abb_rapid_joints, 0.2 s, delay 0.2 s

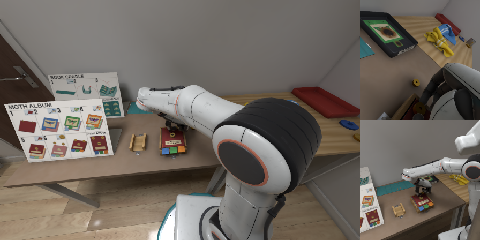R joints -41 8 108 -64 96 92, 487 197 55, 0 1 -100, 37 -93 0, 8, tips 24 46 154, 25 89 156, 9 61 100, -14 57 89, -31 56 81. Torso joints 304. Base. Camera 22 162 594, 71 4 -70, 6 -100 0
MoveAbsJ [-41.0,7.7,108.0,-64.1,95.9,91.7], vmax, fine, tool0;
g_MoveTo 7.7;
Set_thumb [24.1,46.2,154.2];
Set_index [24.8,88.9,155.7];
Set_middle [8.9,61.5,99.9];
Set_ring [-14.1,57.1,89.0];
Set_little [-30.7,55.6,80.6];
Set_torso [304.1];
Set_base [0.0,0.0,0.0];

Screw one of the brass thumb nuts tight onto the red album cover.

MoveAbsJ [-41.4,7.1,108.8,-64.5,95.2,91.9], vmax, fine, tool0;
g_MoveTo 0.0;
Set_thumb [25.8,58.7,150.3];
Set_index [26.8,78.2,151.7];
Set_middle [9.0,62.3,94.3];
Set_ring [-14.1,59.0,83.6];
Set_little [-29.4,57.8,76.5];
Set_base [-0.1,0.1,0.0];
